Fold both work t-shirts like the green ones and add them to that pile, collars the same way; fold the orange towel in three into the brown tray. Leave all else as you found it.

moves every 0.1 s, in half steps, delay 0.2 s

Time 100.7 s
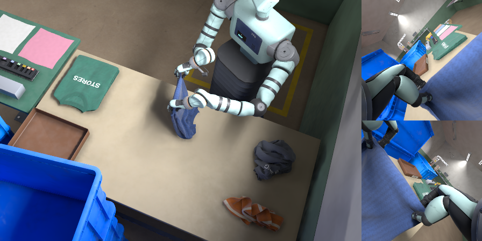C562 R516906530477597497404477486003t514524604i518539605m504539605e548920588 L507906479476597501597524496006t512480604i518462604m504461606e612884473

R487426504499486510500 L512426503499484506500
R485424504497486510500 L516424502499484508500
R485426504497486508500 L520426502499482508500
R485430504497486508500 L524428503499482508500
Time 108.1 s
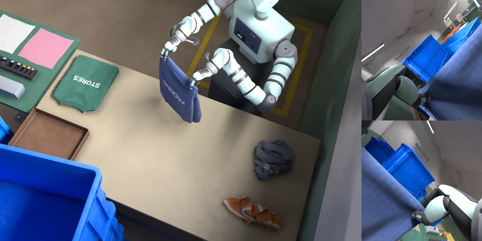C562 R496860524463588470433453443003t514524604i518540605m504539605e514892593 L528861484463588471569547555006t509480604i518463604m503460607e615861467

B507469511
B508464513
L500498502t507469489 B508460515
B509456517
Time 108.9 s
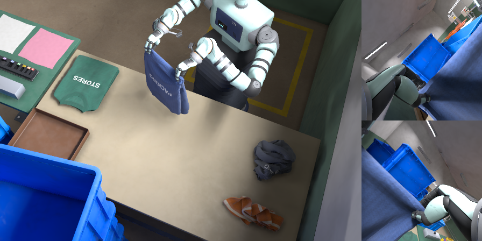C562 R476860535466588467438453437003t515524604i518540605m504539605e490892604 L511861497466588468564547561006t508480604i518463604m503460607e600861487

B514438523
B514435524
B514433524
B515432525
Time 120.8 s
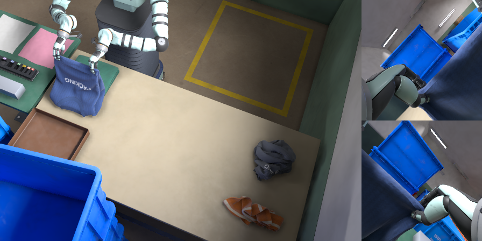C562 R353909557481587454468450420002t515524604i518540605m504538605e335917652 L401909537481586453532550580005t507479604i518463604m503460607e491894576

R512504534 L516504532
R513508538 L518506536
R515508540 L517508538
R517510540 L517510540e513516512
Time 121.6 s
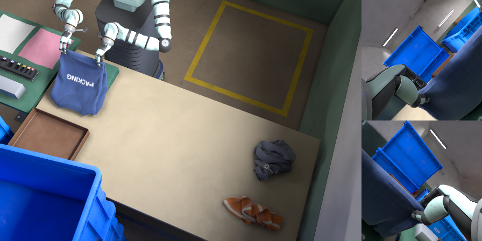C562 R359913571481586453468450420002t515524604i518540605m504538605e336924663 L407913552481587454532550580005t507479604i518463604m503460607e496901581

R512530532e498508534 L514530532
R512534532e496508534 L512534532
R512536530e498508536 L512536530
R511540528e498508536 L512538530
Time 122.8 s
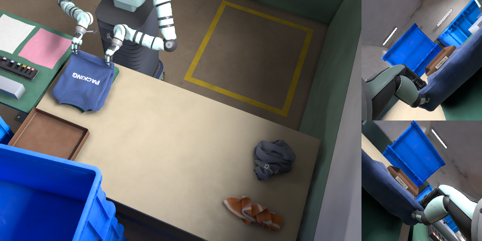C562 R366937590481587454468450420002t515524604i518540605m504538605e337930686 L415937571481587454532550580005t507479604i518463604m503460607e504915593

R509536521e501500522 L509534521
R508532519 L508532519
R506528517 L508528517
R506524515 L508524515
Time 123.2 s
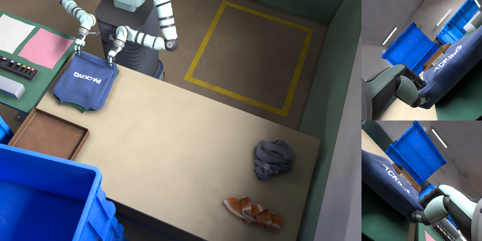C562 R369947595481587454468450420002t515524604i518540605m504538605e337930693 L417947576481587454532550580005t507479604i518463604m503460607e506918597

R504518513 L506520513e502502502
R503514510 L505514511
R503512508 L503510506
L503506504
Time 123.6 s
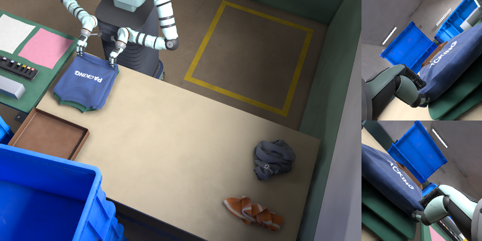C562 R370952598481587454468450420002t515524604i518540605m504538605e338931695 L418952579481587454532550580005t507479604i518463604m503460606e506919599

hold
hold
hold
hold
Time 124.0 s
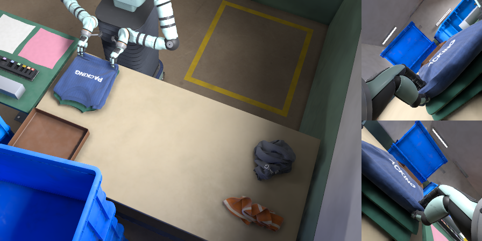C562 R370954599481587454468450420003t515524604i518540605m504538605e338931696 L419954579481587454532550580006t507480604i518463604m503460606e506920599

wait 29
Rt501529488i497481489m501490494 Lt508469489m502512493
Rt500521493i499491495m500499498 Lt507477493i499506496m501503496
R500494502t498502499i500511501m499513501 L502496500t506495499i500486502m500488499
R502492502t497488501i500527502m500524501 L502494500t505508501i501471503m500476500
R502492502t497485501i497529501m500527501 L500492500t505512501i500474501m501474500
R500492502t498485500i497520499m501518499 L500492502t503514501i498480499m501480499
R500492502t499494499i498508498 L500492502t501506500i499491499m501492499
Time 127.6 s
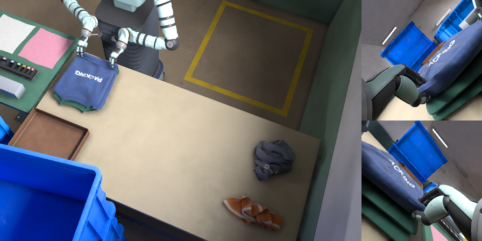C562 R370953599481587454468450420014t514523604i520549606m503550606e338931696 L419953579481587454533550580016t511478604i519451606m503449606e507919599

R502492502t500499500i499501499m500502499 L500492502i499497500
R502492502 L502492500t499499500m500502500
R502492502 L502492500i500501500
R500492500 L500492502
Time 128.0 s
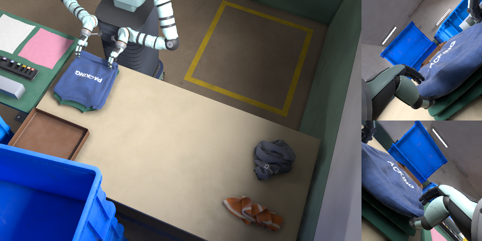C562 R370952599482587454468450420045t512510604i517568605m504567605e338931696 L419952579481587454533550580046t513490605i518431606m504431605e507919599

R500494500 L500494502
hold
hold
hold
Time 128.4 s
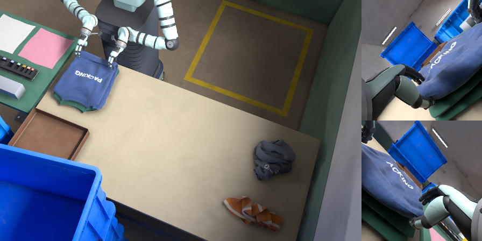C562 R370951599482587454468450420044t512511605i517568605m503568605e338931696 L419951579481587454533550580044t513489605i518433606m504432605e507919599

R505488511502502500500 L505488511502500498500
R507480521e503500508 L510480519
R509470527504500499500e501500510 L513470526504500499500
R509462527508500497500e507502511 L515462524506500497500
R500452518513500496500e512506497 L513450512511500495500
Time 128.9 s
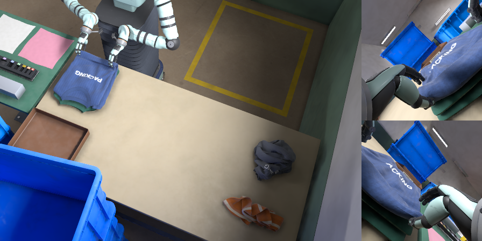C562 R371948602481587455467451419044t512511605i517568605m503568605e339931697 L420949582482588455533548581044t512489605i518433606m504432605e507920600

R489442505515500494500e514508482 L510442497517500494500
R480434496519502492500e520514466 L512436481519498492500
R473430493521502491500e530516451 L513432473519498490500
R467432492521500491500 L518432470519500490500e486492484
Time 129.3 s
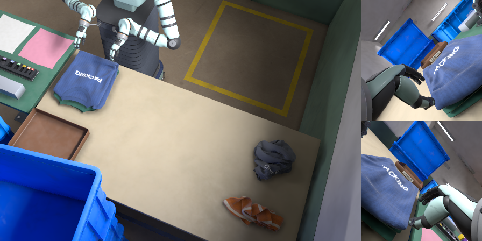C562 R369936604486593466464463414044t512511605i517568605m503568605e342933694 L423936582486593467535536587044t512489605i518433606m504432605e508920600

R465432490521498493500e565522429 L520432470519502492500e486488480
R465434492519496494500e574516422 L518434470517504492500e487484476
R467440492517492496500e540498418 L520438468515508492500e492474471
R463442489515490496500e507484414 L521442464515510494500e500464464
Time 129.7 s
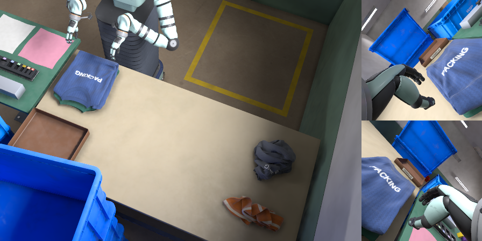C562 R362923603492598480464478409044t513511605i517568605m503568605e351936684 L427923577492597479537522590044t512489605i518433606m504432605e506918597

R459442489515490496500e499476411 L519444464513510494500
R460444485512488497500e454462428 L519446464511510493500
R462448485510488497500e374434462 L519450464511510493500
R461454491510492497500e354420488 L516456466511510495500
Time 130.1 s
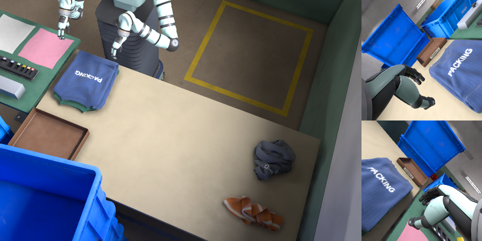C562 R354911600497599490470490405044t513511605i517568605m503568605e356933665 L431911569496599490545511589044t512489605i518433606m504432605e506911590

R463462493510492497500e390426495 L514460469509508495500
R470470494508492497500e434446496 L513468477507506495500
R480476496506494497500e460464497 L512476481504506497500
R492484499e482480498 L509486489
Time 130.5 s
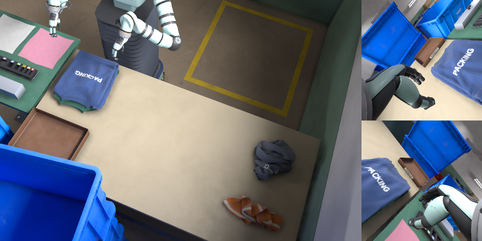C562 R345902597499600498477498403044t513511605i517568605m503568605e330918660 L435902561499600498551502586044t512489605i518433606m504432605e509901584

hold
L502496502500500500500
R500498502 L500496504
hold
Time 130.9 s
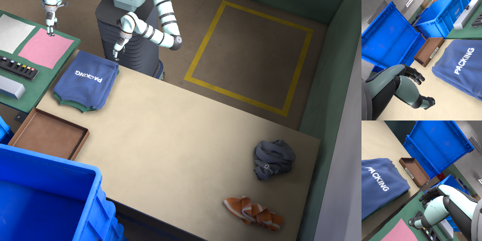C562 R344900597500600500479500402044t513511605i517568605m503568605e324912659 L436900559500600500553500585044t512489605i518433606m504432605e509898582

L500498502
B500502500
B501507500
B501513500
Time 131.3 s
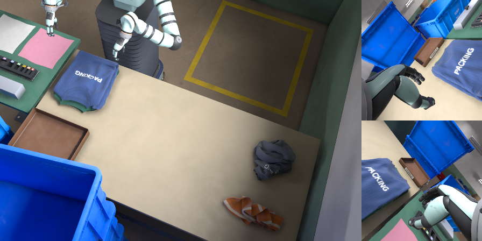C562 R343900597500600500479500402044t513511605i517568605m503568605e324913659 L436900559500600500553500585044t512489605i518433606m504432605e509898582

B501518499
B502523499
B503529499
B503535499
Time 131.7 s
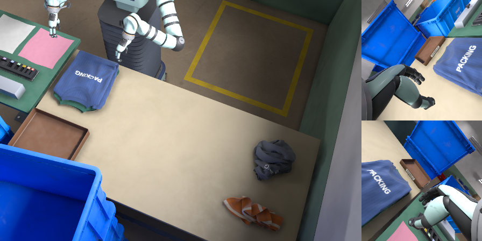C562 R349900594500600500478500402044t513511605i517568605m503568605e329913657 L441900556501600500553500585044t512489605i518433606m504432605e514898580

R504496500 B503539499
B504544499
B505548499
B505552499
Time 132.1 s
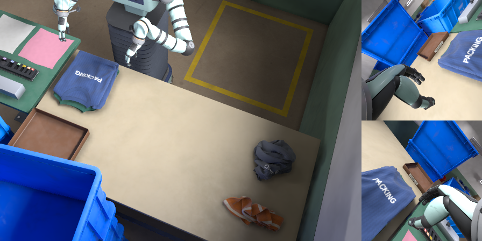C562 R363900587500600500478500402044t513511605i517568605m503568605e342912651 L455900549501600500553500585044t512489605i518433606m504432605e527898573

B505556499
B505560499
B505563498
B506565498
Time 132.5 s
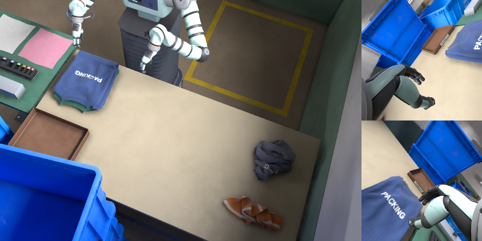C562 R384900577500600500478500402044t513511605i517568605m503568605e362912641 L476900538501600500554500584044t512489605i518433606m504432605e547898563

B506568498
B506569498
B506570498
B507572499
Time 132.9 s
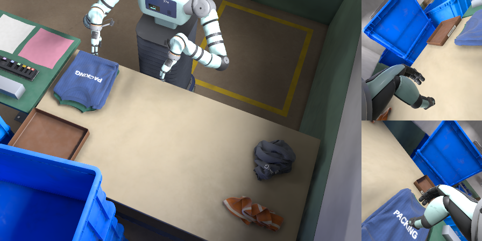C562 R410900564500600500477500403044t513511605i517568605m503568605e388912629 L502900525500600500554500584044t512489605i518433606m504432605e573898549

B507573499
B507572498
B506571498
B506571498
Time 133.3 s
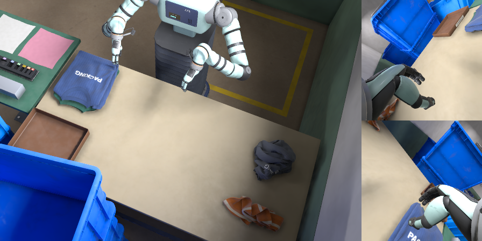C562 R442900548500600500477500403044t513511605i517568605m503568605e424912611 L534900508500600500555500584044t512489605i518433606m504432605e607898530

B506570498
B506569498
B506566498
B506563499
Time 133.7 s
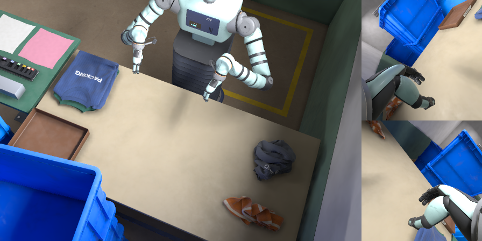C562 R466900536500600500476500403044t513511605i517568605m503568605e445912601 L558900496500600500555500583044t512489605i518433606m504432605e628898519

B506561499
B505558498
B505554498
B504549499
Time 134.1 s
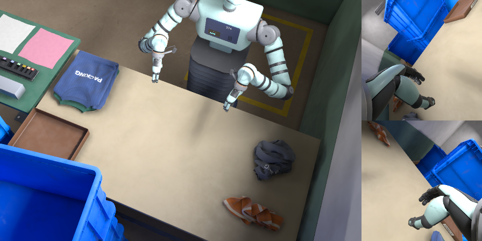C562 R491900523500600500476500403044t513511605i517568605m503568605e470912588 L582900482500600500555500583044t512489605i518433606m504432605e653898506

B504545499
B504541499
B503536499
B502530499
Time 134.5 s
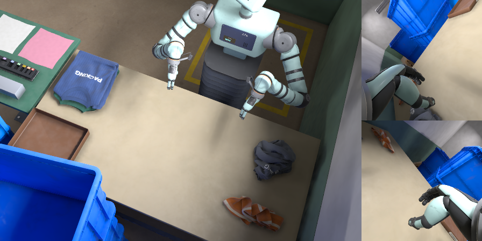C562 R510900513500600500475500403044t513511605i517568605m503568605e490912578 L601900473500600500556500583044t512489605i518433606m504432605e672898495

B502525500
B502521500
B502515499
B501509499
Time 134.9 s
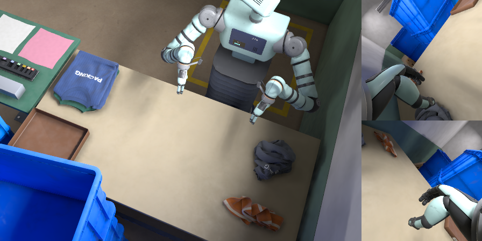C562 R521900508500600500475500403044t513511605i517568605m503568605e502912572 L612900466500600500556500583044t512489605i518433606m504432605e685898488

hold
hold
hold
hold
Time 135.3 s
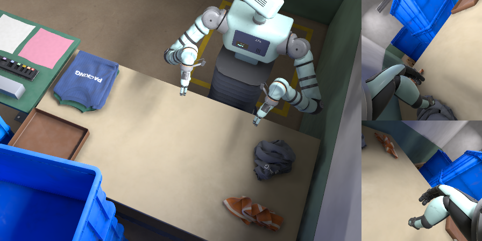C562 R524900506500600500475500403044t513511605i517568605m503568605e506913570 L615900465500600500556500583044t512489605i518433606m504432605e688898486

hold
hold
hold
hold
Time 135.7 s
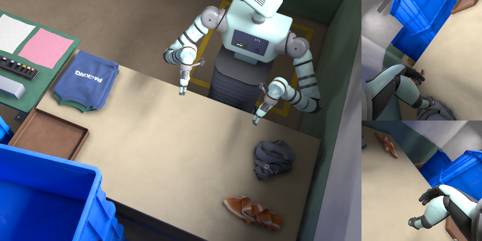C562 R523900506500600500475500403044t513511605i517568605m503568605e506912570 L614900465500600500556500583044t512489605i518433606m504432605e688898486

hold
L503506492500504500500t500497500i500503500m500503500
L505518476500508500500i500502500m500501500
L509530463500514500500t501488498i500508499m500504499
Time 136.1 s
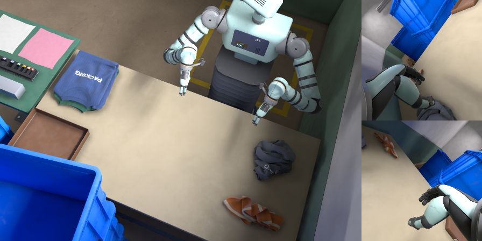C562 R523900506500600500475500403044t513511605i517568605m503568605e506912570 L614901464500600500557500582043t512489605i518433606m504433605e688899487

L512540453500518500500t500499500i500501500m500501500
L513546447498520500500t501490498i500508499m500505499
L513548443498522500500t500503500i500499500m500501500e486542529
L513548441498522500500t500502500e485534522
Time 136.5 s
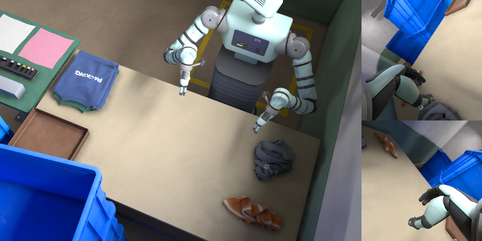C562 R523900506500600500475500403044t513511605i517568605m503568605e506912570 L616909454500600501567499574033t513482604i517438605m504436605e687909493

L513548441498522502500
L513550441498522502500
L511548441498522500500
L511546443498522500500
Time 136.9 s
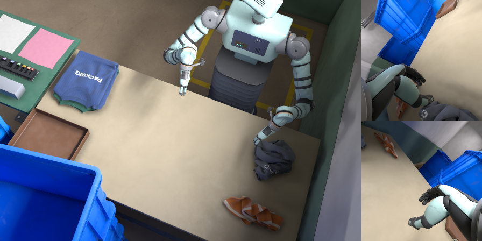C562 R523900506500600500475500403044t513511605i517568605m503568605e506912570 L619920442500600501578500563034t513484604i518437605m504437605e685914496

L510542449498520500500
L509530461498514500500
L505518472500510500500
L503508488
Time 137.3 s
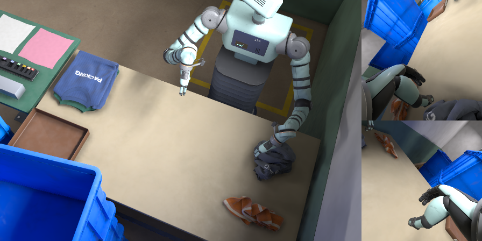C562 R523900506500600500475500403044t513511605i517568605m503568605e506912570 L622931429500600500587500549035t513484604i518437605m504437605e681913494

L502500498
L500496502498500500500
hold
L500498502t500498500i500502500m500502500
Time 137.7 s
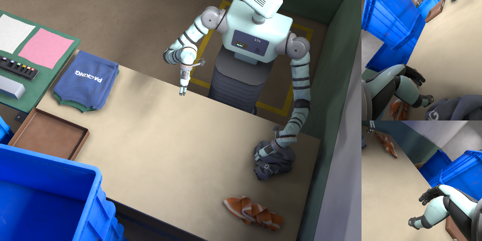C562 R523900506500600500475500403044t513511605i517568605m503568605e506912570 L622932427500600501588500547035t513484604i518437605m504437605e681912493

L500504498500504500500t500497500m500501500
L499512496500510500500t501488498i500507499m500503500
L499522492500516500500t500499500i500501500m500500501
L499530488498518500500t500491499i500506499m500504500
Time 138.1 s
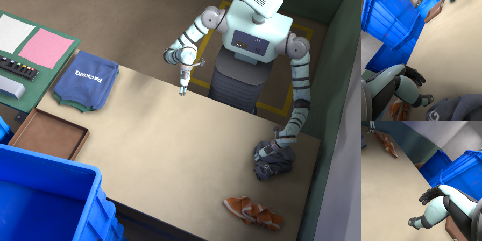C562 R523900506500600500475500403044t513511605i517568605m503568605e506912570 L622933427500600500589500545031t513482604i517439605m504438605e680912493

L497534488498522500500t499504501i500498500m500501500
L497538490500524500500i500498501
L499540492500526500500
L501542494498524500500
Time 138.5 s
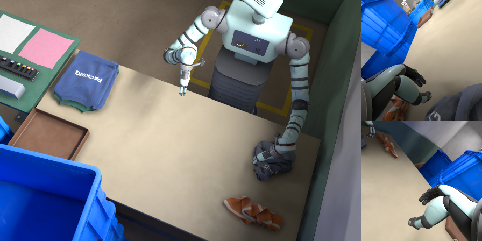C562 R523900506500600500475500403044t513511605i517568605m503568605e506912570 L621942423500600500596500528025t513479604i518441605m504440605e676911491

L502540496498518502500
L504540499500512500500
L504542500500508500500
L504542500
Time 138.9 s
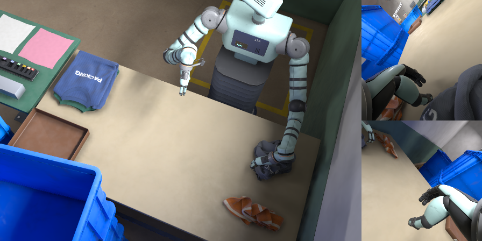C562 R523900506500600500475500403044t513511605i517568605m503568605e506912570 L622951422499600500599501515028t512481604i518439606m504440605e673910490

L504538500498502500500
L504532502498504498500
L503524504
L502518502500500500500t500501500
